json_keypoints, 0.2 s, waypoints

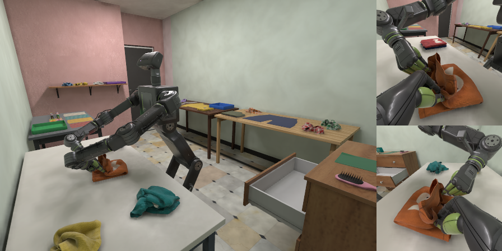R 440 -69 832, -60 6 -80, 9 100 0, 0, tips 16 44 124, 17 59 125, 5 47 125, -13 47 122, -28 49 109. L 439 58 834, -61 6 -79, 10 99 0, 0, tips 14 -43 125, 16 -56 127, 7 -45 63, -10 -43 56, -22 -42 51. Base. Camera 610 1140 1370, -57 -77 -27, -80 60 -2
{"right": {"points": [512.6, -75.9, 927.6, 439.2, -79.1, 832.1, 441.0, -59.2, 832.1], "thumb": [16.2, 44.4, 124.1], "index": [16.9, 58.9, 125.5], "middle": [4.7, 47.0, 124.6], "ring": [-12.7, 47.4, 122.1], "little": [-27.9, 49.1, 109.2]}, "left": {"points": [511.3, 50.8, 929.2, 439.6, 68.2, 834.1, 437.5, 48.3, 834.1], "thumb": [14.0, -42.8, 125.3], "index": [16.0, -56.4, 126.8], "middle": [6.7, -44.7, 63.0], "ring": [-9.9, -43.2, 56.0], "little": [-21.8, -41.7, 50.8]}, "base": [0.0, 0.0, 0.000]}

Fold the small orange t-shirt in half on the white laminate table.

{"right": {"points": [513.6, -78.2, 926.6, 440.5, -81.3, 830.9, 442.4, -61.3, 830.9], "thumb": [19.2, 71.9, 108.6], "index": [19.9, 40.9, 118.0], "middle": [4.7, 43.5, 121.1], "ring": [-12.7, 50.9, 122.1], "little": [-28.4, 53.1, 109.7]}, "left": {"points": [512.6, 52.0, 927.7, 441.3, 69.6, 832.3, 439.3, 49.7, 832.2], "thumb": [19.0, -73.8, 108.3], "index": [23.0, -21.9, 108.3], "middle": [6.7, -44.4, 63.1], "ring": [-10.0, -42.3, 56.9], "little": [-21.3, -41.5, 51.1]}, "base": [-0.9, 0.0, 0.000]}
